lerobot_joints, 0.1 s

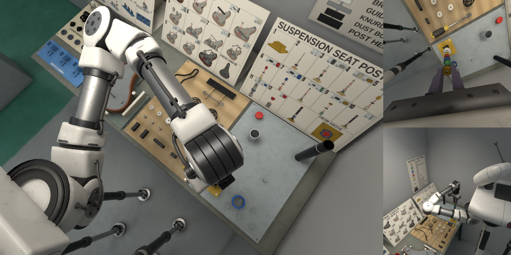R joints -28 101 67 135 -114 -98 -5, 468 -206 278, 0 -1 -100, 96 -28 0, 19. Torso joints 662. Base. Camera 423 -232 790, 19 26 -95, 60 -80 -9
{"j1.pos": -28.3, "j2.pos": 100.6, "j3.pos": 66.5, "j4.pos": 135.4, "j5.pos": -114.0, "j6.pos": -98.0, "j7.pos": -4.6, "grip.pos": 18, "t1.pos": 662.2, "forward.pos": 0.0, "left.pos": 0.0, "turn_left.pos": 0.0}

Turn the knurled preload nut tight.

{"j1.pos": -27.9, "j2.pos": 99.9, "j3.pos": 66.4, "j4.pos": 135.5, "j5.pos": -113.5, "j6.pos": -98.8, "j7.pos": 23.9, "grip.pos": 0, "t1.pos": 662.8, "forward.pos": 0.0, "left.pos": 0.0, "turn_left.pos": 0.0}
